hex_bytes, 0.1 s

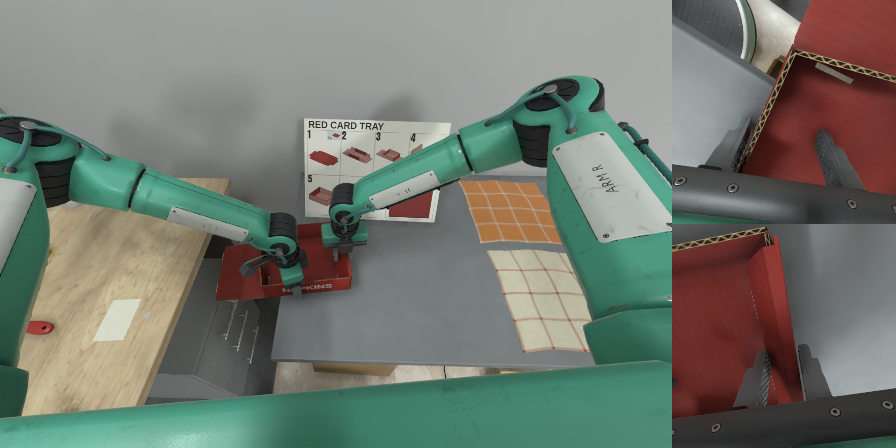R 19 632 407, -1 100 0, 99 1 12, 29. L -112 648 332, 2 100 -2, -35 3 94, 66. Base. Head -4 50. Camera 1524, 0 77 64, 100 0 0

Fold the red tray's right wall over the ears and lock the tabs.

8007FF824800800800AED800800800800800800666800800800800800
